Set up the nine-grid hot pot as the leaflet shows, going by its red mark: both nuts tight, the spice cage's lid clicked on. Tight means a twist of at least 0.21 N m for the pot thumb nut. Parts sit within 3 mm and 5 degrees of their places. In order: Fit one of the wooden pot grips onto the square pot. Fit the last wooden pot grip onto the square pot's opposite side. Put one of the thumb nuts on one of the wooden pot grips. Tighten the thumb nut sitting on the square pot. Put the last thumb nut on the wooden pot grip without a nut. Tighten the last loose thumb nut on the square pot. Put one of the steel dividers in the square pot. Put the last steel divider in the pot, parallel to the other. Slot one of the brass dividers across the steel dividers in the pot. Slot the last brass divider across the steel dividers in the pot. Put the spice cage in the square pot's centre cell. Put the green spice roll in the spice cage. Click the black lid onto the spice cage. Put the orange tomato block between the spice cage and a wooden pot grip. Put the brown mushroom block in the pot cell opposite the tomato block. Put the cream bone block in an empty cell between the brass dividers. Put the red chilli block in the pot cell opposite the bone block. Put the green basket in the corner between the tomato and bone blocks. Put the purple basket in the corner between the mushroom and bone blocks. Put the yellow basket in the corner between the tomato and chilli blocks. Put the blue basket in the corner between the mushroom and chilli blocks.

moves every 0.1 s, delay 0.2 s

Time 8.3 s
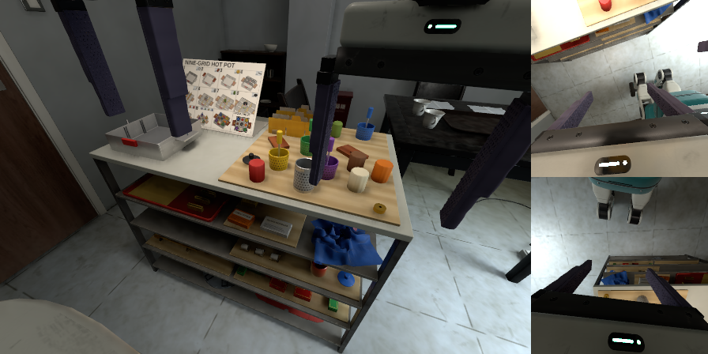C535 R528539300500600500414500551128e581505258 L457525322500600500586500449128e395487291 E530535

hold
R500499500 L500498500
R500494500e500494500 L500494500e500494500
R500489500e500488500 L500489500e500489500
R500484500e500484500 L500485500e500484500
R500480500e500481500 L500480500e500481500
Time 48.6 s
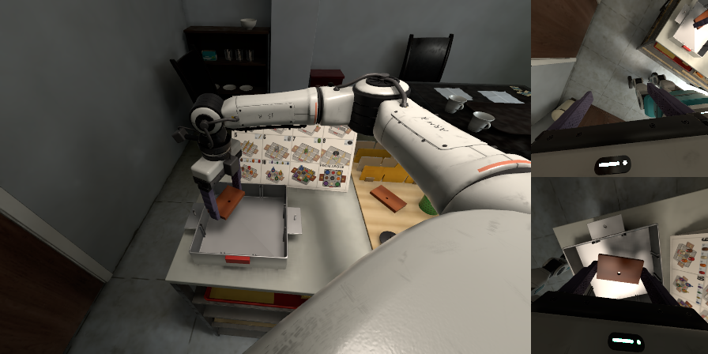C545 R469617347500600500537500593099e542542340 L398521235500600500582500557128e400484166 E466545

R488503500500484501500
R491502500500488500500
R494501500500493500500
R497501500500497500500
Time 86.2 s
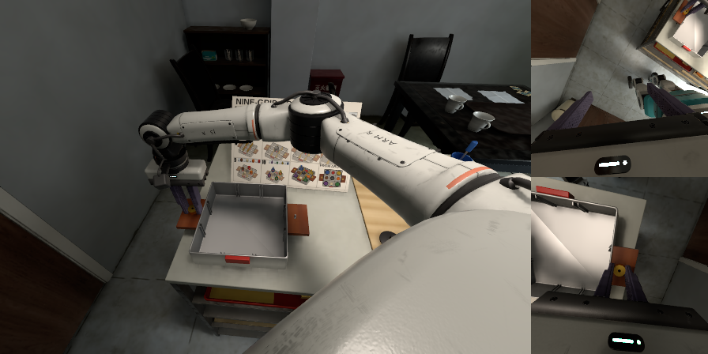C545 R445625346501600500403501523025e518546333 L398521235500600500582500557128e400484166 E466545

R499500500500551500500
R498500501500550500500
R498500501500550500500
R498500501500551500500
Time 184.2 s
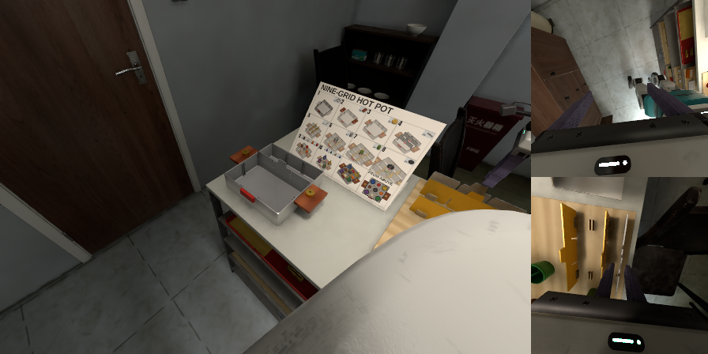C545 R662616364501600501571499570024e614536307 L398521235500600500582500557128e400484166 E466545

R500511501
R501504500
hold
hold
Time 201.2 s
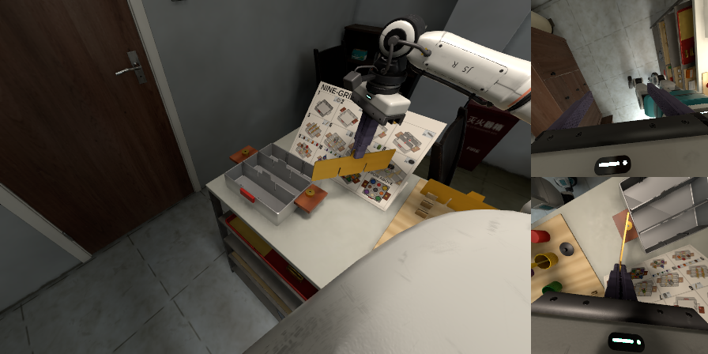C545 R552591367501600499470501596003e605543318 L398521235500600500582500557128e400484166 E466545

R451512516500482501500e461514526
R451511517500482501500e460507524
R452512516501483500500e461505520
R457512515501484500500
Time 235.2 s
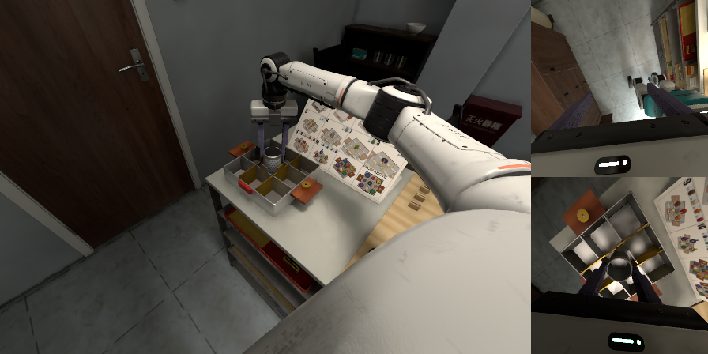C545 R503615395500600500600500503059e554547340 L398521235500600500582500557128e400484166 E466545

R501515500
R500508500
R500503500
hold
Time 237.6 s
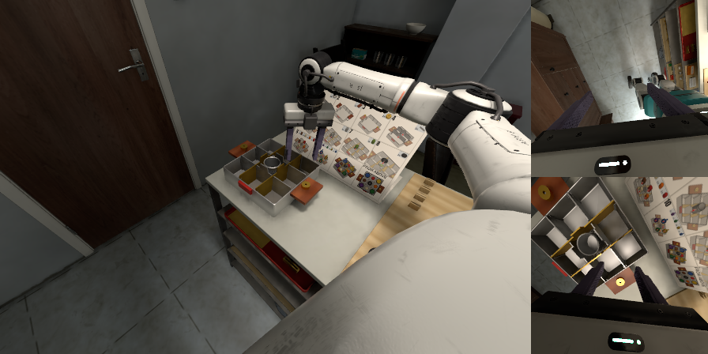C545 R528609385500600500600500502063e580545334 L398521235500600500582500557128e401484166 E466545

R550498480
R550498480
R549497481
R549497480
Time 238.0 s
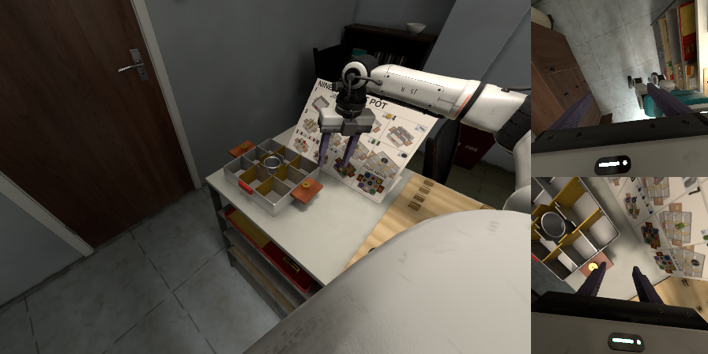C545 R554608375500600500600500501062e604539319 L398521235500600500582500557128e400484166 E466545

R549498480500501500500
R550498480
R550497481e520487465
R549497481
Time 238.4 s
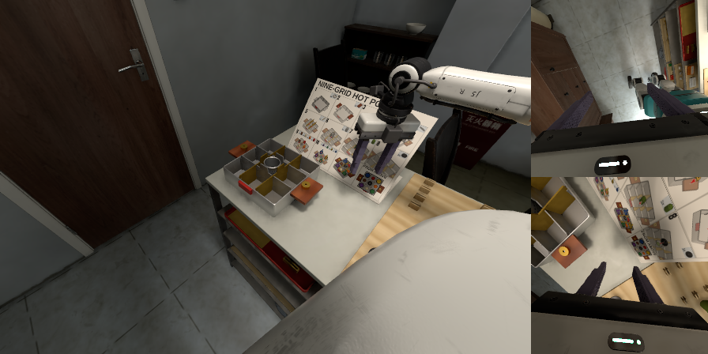C545 R576606366500600501600500500062e617532303 L398521235500600500582500557128e400484166 E466545

R549498481499501500500
R550498480
R550497480
R550498480
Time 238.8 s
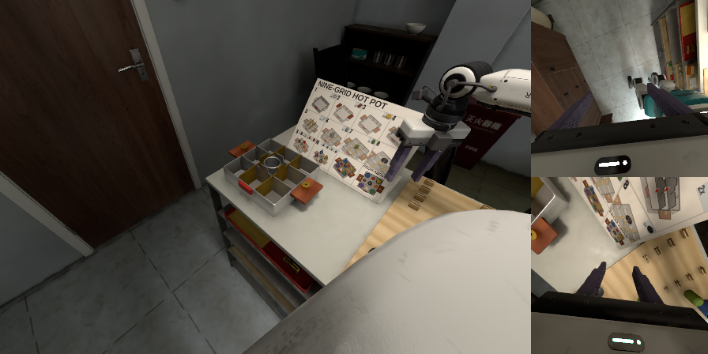C545 R598605357499600500600501499062e623526287 L398521235500600500582500557128e401484166 E466545

R549498481e505495474
R549497481500501500500e504497475
R549497480e503498478
R550498480500501499500e502499482
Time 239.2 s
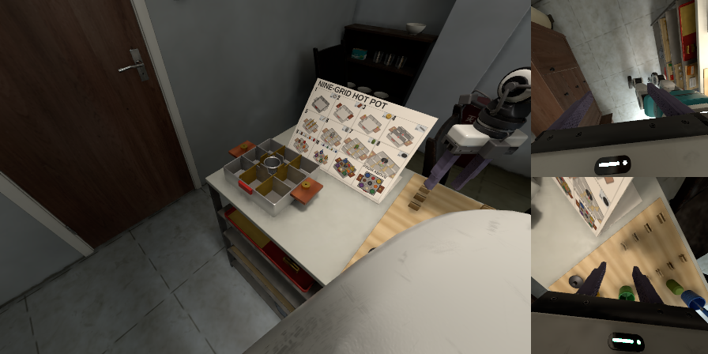C545 R620604349499600500600501499062e625523275 L398521235500600500582500557128e401484166 E466545

R549499481e501499484
R549499481e501500489
R550499481e501503492
R549501481e501505496
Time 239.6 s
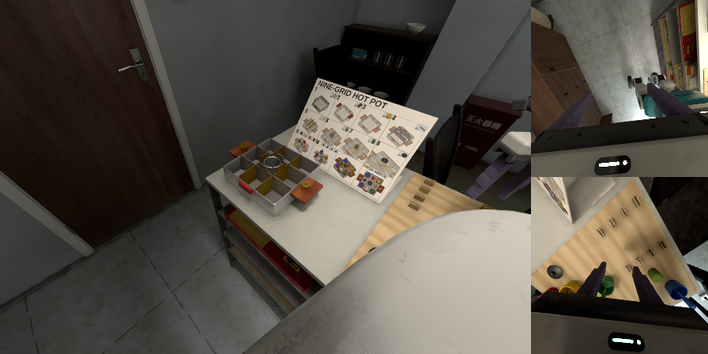C545 R643603340499600500600501498062e626523268 L398521235500600500582500557128e401484166 E466545

R547502481500501499500e501505499
R543504483e501506503
R537506485e501508505
R526506490
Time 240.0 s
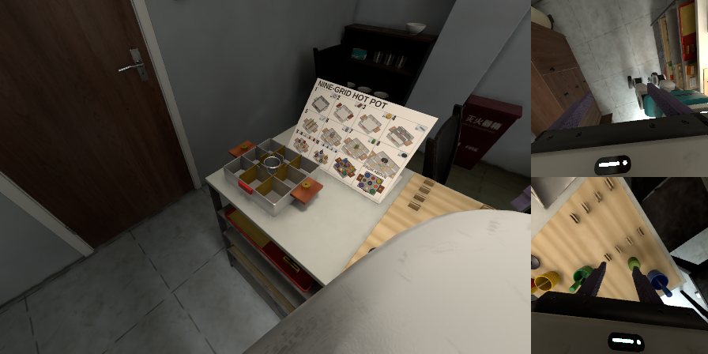C545 R663604332499600500600501497062e627526267 L398521235500600500582500557128e401484166 E466545

R516504495
R508502498
hold
hold
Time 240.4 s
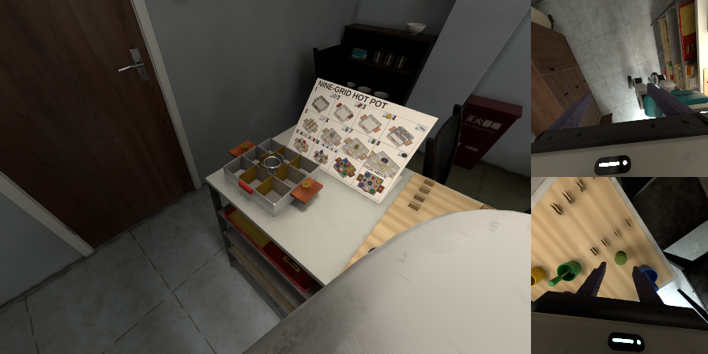C545 R672606328499600500600501497062e627528269 L398521235500600500582500557128e401484166 E466545

hold
hold
R500508500
R501518500
R501528501500501500500
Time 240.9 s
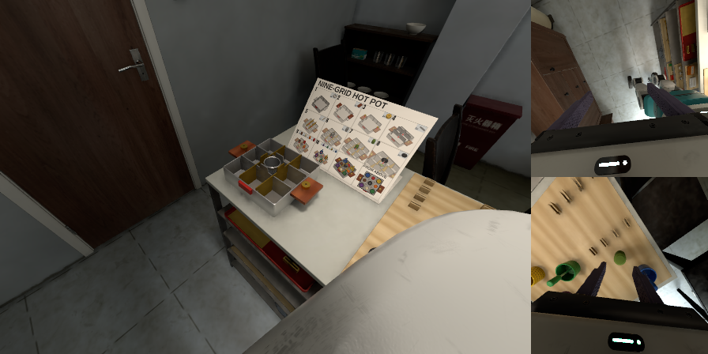C545 R672607328500600500600500497062e627528269 L398521235500600500582500557128e401484166 E466545

R501534502
R501533501
R500527501
R500518500500500500500
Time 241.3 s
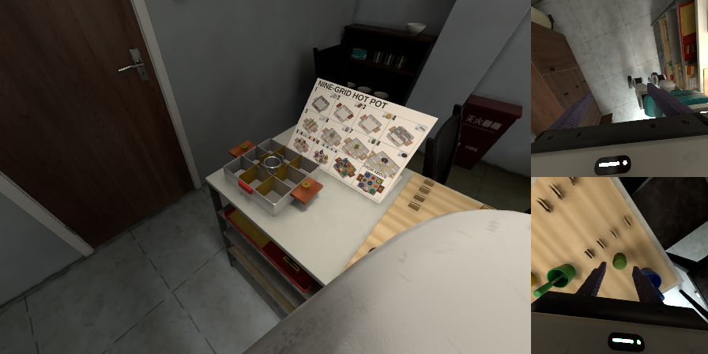C545 R672620329500600500600500496062e627534272 L398521235500600500582500557128e401484166 E466545

R500510500
hold
hold
R500500500500500500464
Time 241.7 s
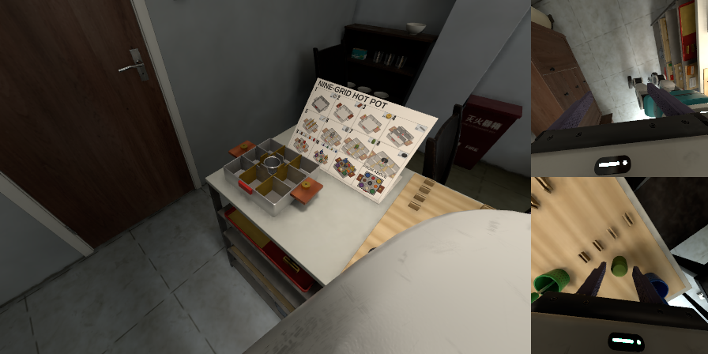C545 R672627329500600500600500496062e627536274 L398521235500600500582500557128e401484166 E466545

hold
hold
hold
hold
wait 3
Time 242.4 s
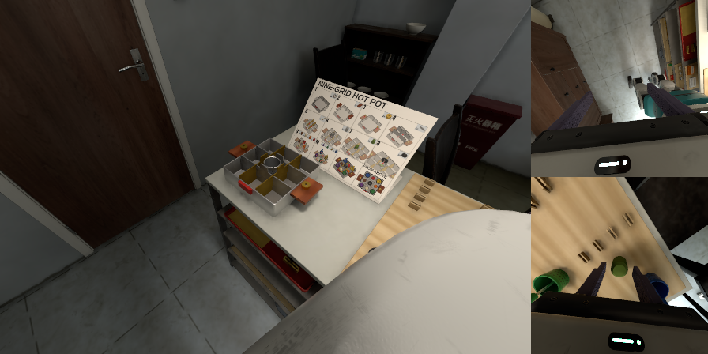C545 R672627329500600500600500496053e627536274 L398521235500600500582500557128e401484166 E466545

hold
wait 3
R500492500
R500483500
R500470499e501490493
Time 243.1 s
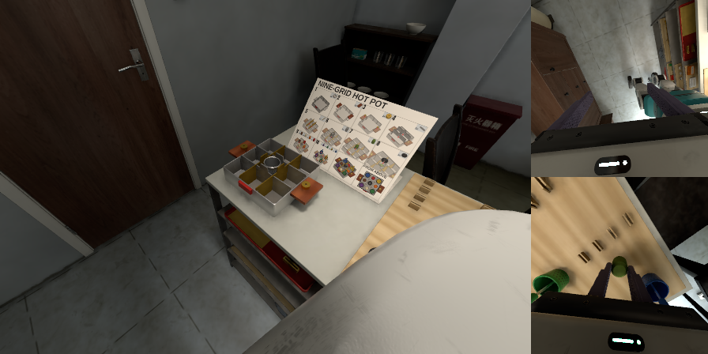C545 R672626329500600500600500496038e627536274 L398521235500600500582500557128e401484166 E466545

R500458500
R500452500
R499450500
R496453501
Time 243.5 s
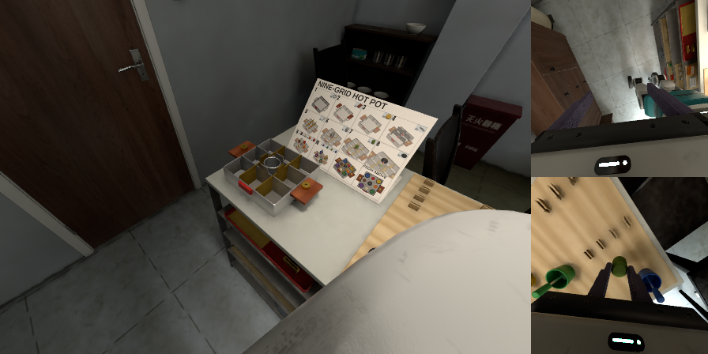C545 R672611329500600500600500496038e627529270 L398521235500600500582500557128e400484166 E466545

R491458503
R480471508e498488495
R468485513e499493494
R459495516e499494494
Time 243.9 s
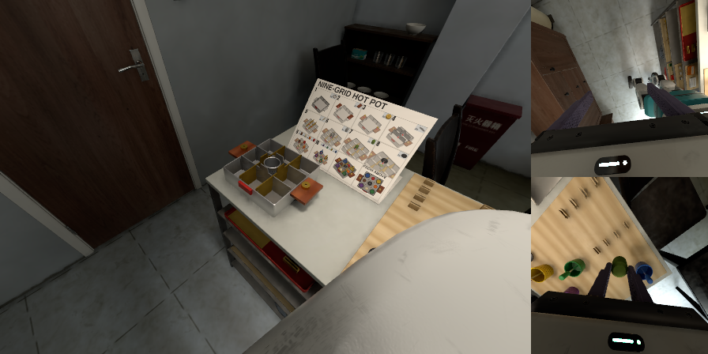C545 R669592330500600500600500496038e626521268 L398521235500600500582500557128e401484166 E466545

R454501518500499501500e499496497
R452503519e500499502
R452503519
R452503519
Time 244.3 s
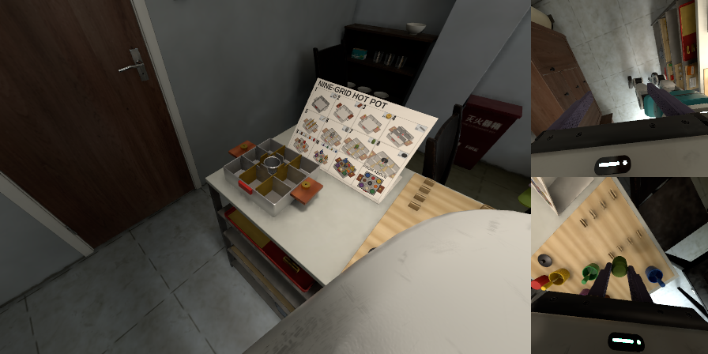C545 R651590337500600500600500497038e625519267 L398521235500600500582500557128e401483167 E466545

R452503518500499501500
R453503518
R453503519
R452503519e498506521
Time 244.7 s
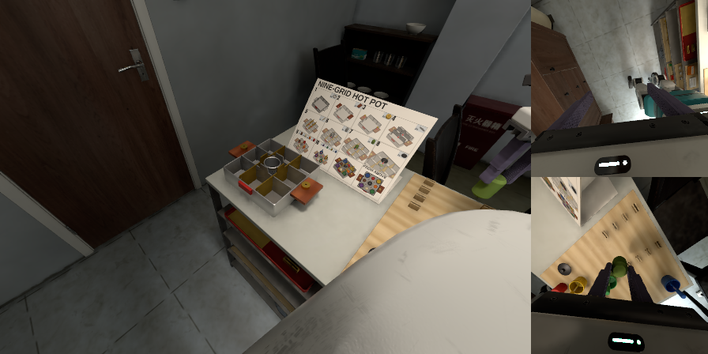C545 R629591346500600500600500498038e625518272 L398521235500600500582500557128e401484166 E466545

R452503519500499500500e498510523
R453503519
R453503519
R452504518
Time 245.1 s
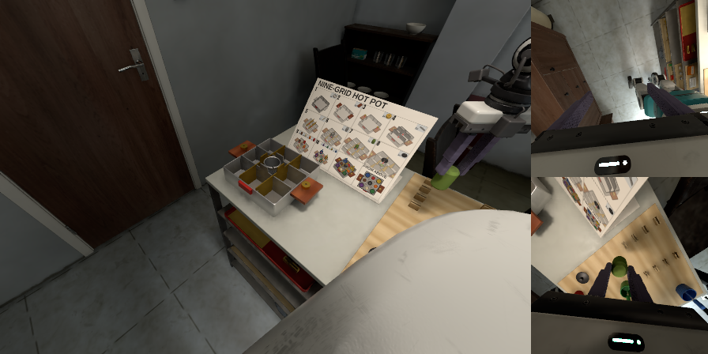C545 R608592354500600500600500499038e623521283 L398521235500600500582500557128e401484166 E466545

R452504518
R453503519500499501500
R453503519
R452503519500499500500
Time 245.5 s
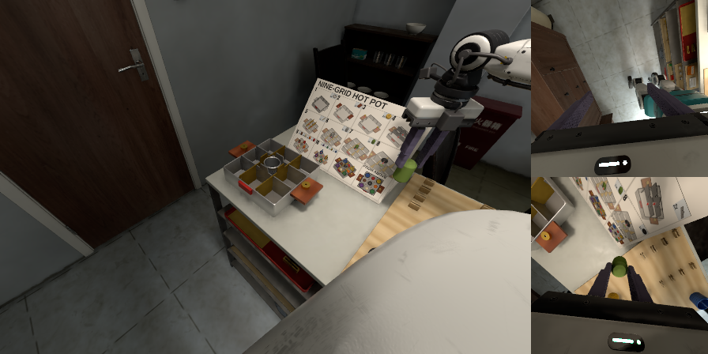C545 R586594362500600499600500499038e619527297 L398521235500600500582500557128e401484166 E466545

R453503519
R453503518
R453503518
R452503519501499500500
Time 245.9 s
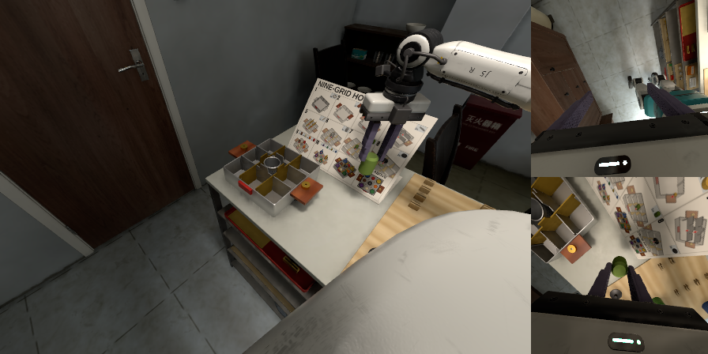C545 R565595371500600499600500500038e609537314 L398521235500600500582500557128e401484166 E466545

R452504519e464516530
R453504519e462513527
R453503519e460509525
R452503518e457507523
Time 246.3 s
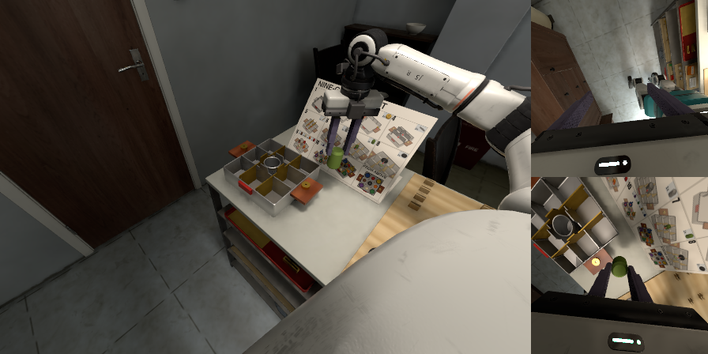C545 R544597379500600499600500501038e592545328 L398521235500600500582500557128e401484166 E466545

R452503519501499500500
R454504518
R456504518
R460506516
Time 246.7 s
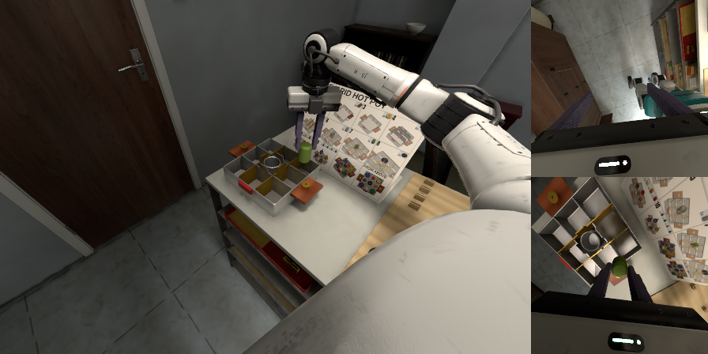C545 R522598387501600499600499502038e571547337 L398521235500600500582500557128e401484166 E466545

R465507514501499501500
R475506511
R485503506
R494502503
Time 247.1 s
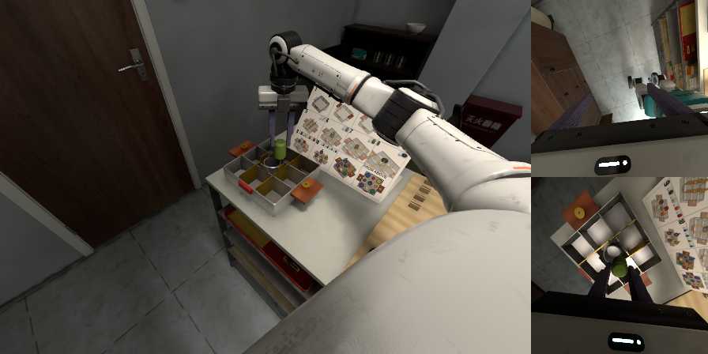C545 R505601394500600499600500502038e554547340 L398521235500600500582500557128e401484166 E466545

hold
R500501500
hold
hold
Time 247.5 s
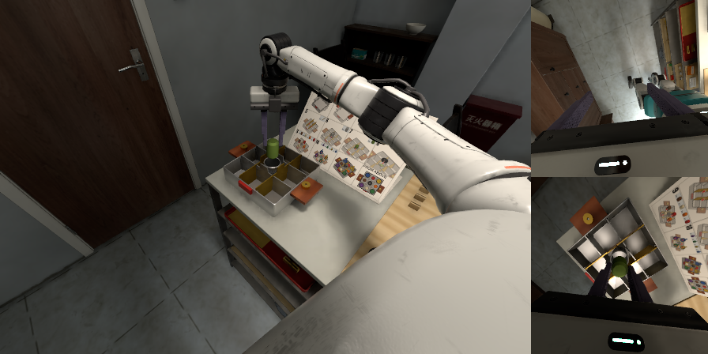C545 R503601395500600500600500502038e553547340 L398521235500600500582500557128e401484166 E466545

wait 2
R500503500
R500507500
R501515500
R501521500
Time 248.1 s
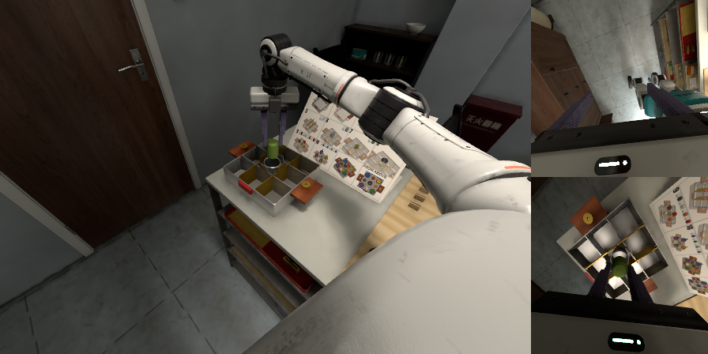C545 R503603395500600500600500502038e553547340 L398521235500600500582500557128e401484166 E466545

R500522500
R500522500
R499521500
R499520500
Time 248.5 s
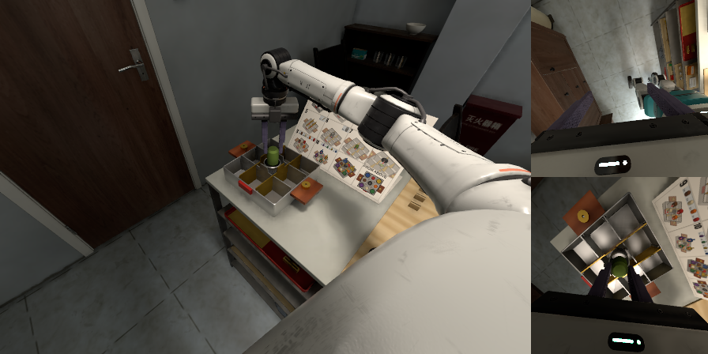C545 R503612395500600500600500502038e553551339 L398521235500600500582500557128e401484166 E466545

R500515500
R501511500
R501506500
hold
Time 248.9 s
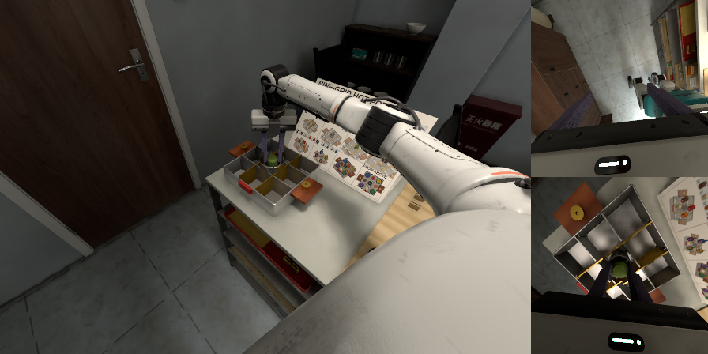C545 R503620395500600500600500502038e553554339 L398521235500600500582500557128e401484166 E466545

hold
hold
R500499500500500500515
R500499500500500500510
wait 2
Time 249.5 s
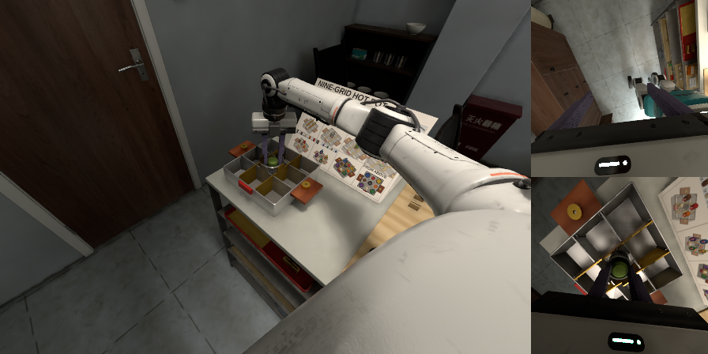C545 R503620395500600500600500502042e553554339 L398521235500600500582500557128e401484166 E466545

hold
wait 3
R500494500
R500487500500500500494
R504480496
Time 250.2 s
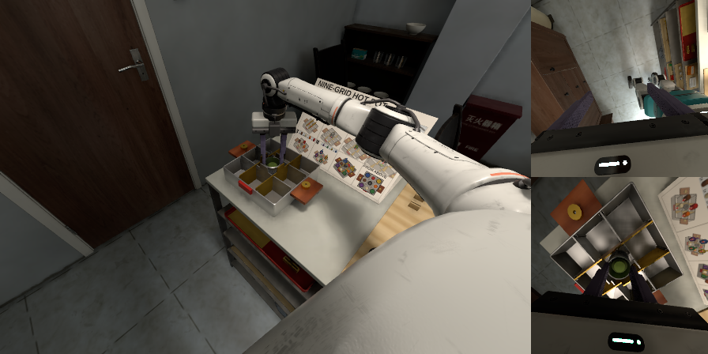C545 R503620395500600500600500502048e553554339 L398521235500600500582500557128e401484166 E466545

R510478491
R519485485
R526494480
R530500477
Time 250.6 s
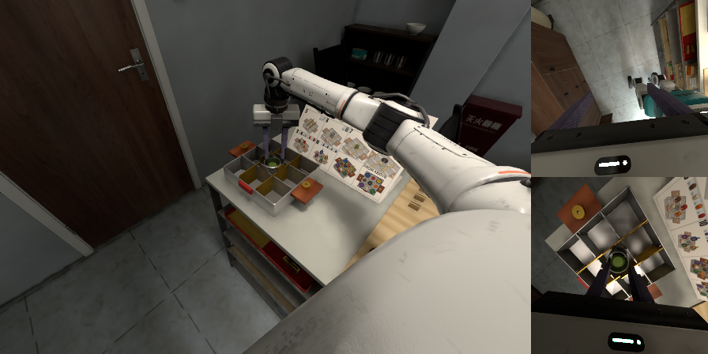C545 R506612392500600500600500502042e561552339 L398521235500600500582500557128e401484167 E466545

R530501475
R530502474
R531502475
R530502477
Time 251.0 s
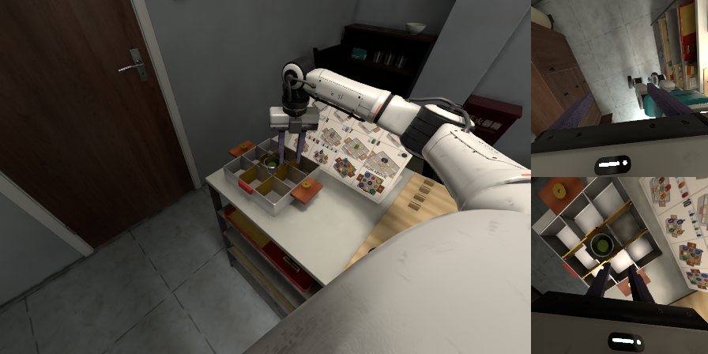C545 R519611382500600501600500502042e580552333 L398521235500600500582500557128e401484166 E466545

R526502479
R519502484
R511501490
R505500496
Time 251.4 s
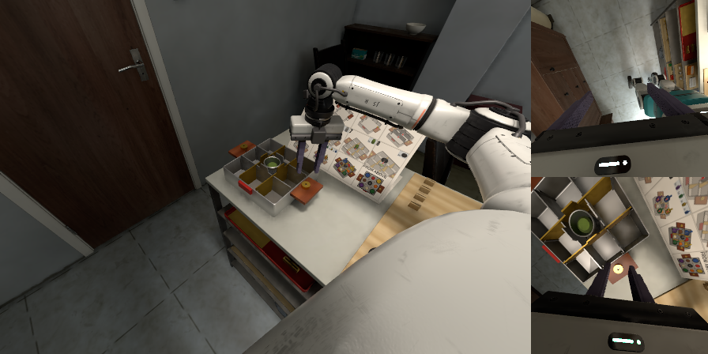C545 R532612372500600500600500502042e593549327 L398521235500600500582500557128e400484167 E466545

hold
hold
hold
B499500501
